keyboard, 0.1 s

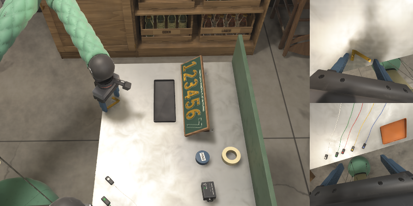R -203 892 176, 0 100 0, -8 0 -100, 110. L -207 1053 720, 0 100 0, -51 0 -86, 72. Camera 1071, -3 83 56, 100 3 0

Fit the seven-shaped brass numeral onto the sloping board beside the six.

L> f2 w1
